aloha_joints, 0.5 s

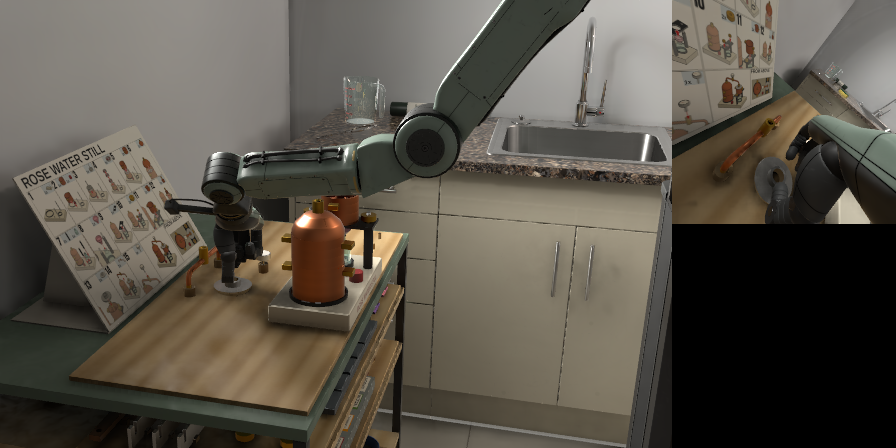R joints -2 27 55 -39 -79 89, 672 -107 899, 0 -2 -100, 17 -99 2, 24, tips 22 27 128, 22 86 130, 8 53 89, -13 49 80. Torso joints 838. Base. Camera 137 1228 1504, 23 -91 -33, -97 -25 1
[-0.031, 0.473, 0.964, -0.677, -1.382, 1.546, 0.21, 0.022, 0.027, 0.128, 0.022, 0.086, 0.130, 0.008, 0.053, 0.089, -0.013, 0.049, 0.080, 0.838, 0.000, 0.000, 0.000]

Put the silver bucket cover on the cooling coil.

[-0.030, 0.494, 0.865, -0.688, -1.321, 1.596, 0.21, 0.022, 0.027, 0.129, 0.022, 0.086, 0.130, 0.007, 0.053, 0.090, -0.013, 0.049, 0.080, 0.838, 0.000, 0.000, 0.000]
